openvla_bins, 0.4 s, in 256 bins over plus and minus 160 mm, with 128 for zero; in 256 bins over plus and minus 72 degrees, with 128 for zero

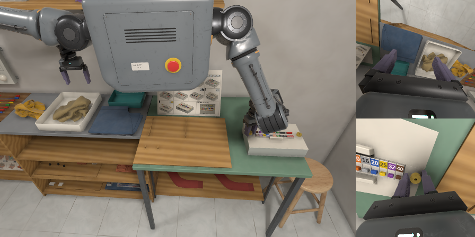R 401 77 1209, 2 76 65, -93 25 -26, 33. L -508 -191 1101, 3 77 64, -100 3 0, 94. Base. Camera 926, -3 -77 -64

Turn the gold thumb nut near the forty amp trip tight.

128 128 127 126 67 76 90 128 128 128 128 128 128 255 128 128 128
